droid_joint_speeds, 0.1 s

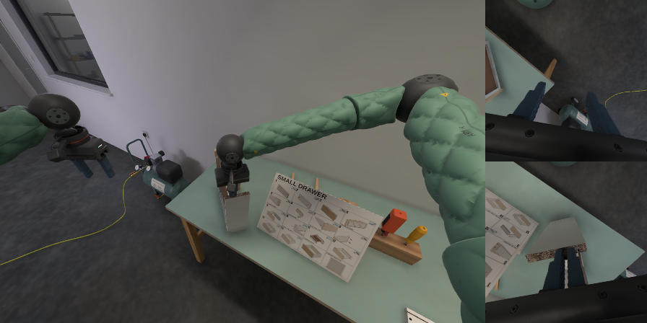R joints 100 26 -108 123 -94 73 -98, 579 38 306, 6 1 -100, -25 97 0, 6. L joints 39 78 -26 127 90 -106 43, 560 467 423, 0 0 -100, 0 100 0, 62. Torso joints 829. Base. Camera 149 5 800, 78 -1 -62, 0 -100 0

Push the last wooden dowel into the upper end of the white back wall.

[-0.02, -0.01, -0.01, -0.01, -0.02, -0.01, 0.00, 1.00, 0.00, 0.00, 0.00, 0.00, 0.00, 0.00, 0.00, 0.44, 0.000, 0.000, 0.000, 0.00]
